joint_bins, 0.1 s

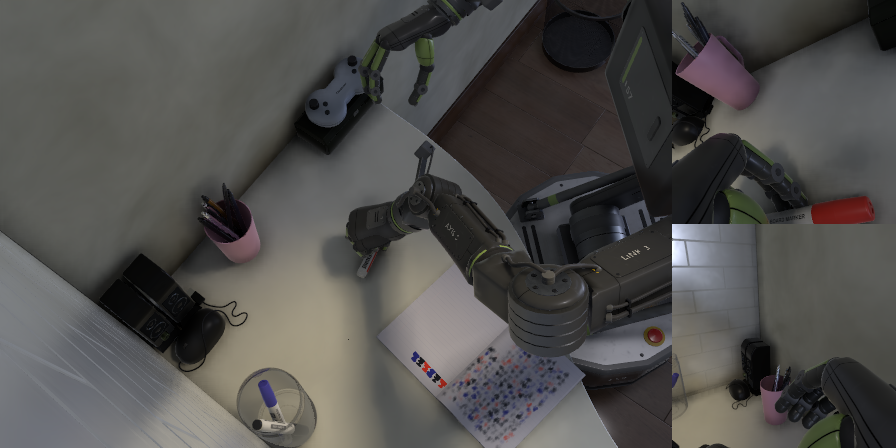R joints 82 53 -63 132 -129 64 -84, 463 -66 271, 27 64 -72, 95 -7 29, 42, tips 15 18 124, 21 76 126, 4 76 126, -12 76 122, -28 78 109. L joints 105 22 -125 102 54 -51 88, 529 60 16, 1 4 -100, -98 20 0, 8, tips 6 -30 124, 27 -49 125, 9 -56 125, -10 -38 58, -21 -41 53. Torso joints 286. Camera 531 564 1259, 4 -40 -91, -99 12 -10

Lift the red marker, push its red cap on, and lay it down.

128 128 128 128 128 128 128 114 128 128 128 128 128 128 128 128 128 128 128 128 128 128 128 129 129 128 128 129 128 127 0 123 141 135 132 123 131 130 122 132 128 128 128 128 128 128 128
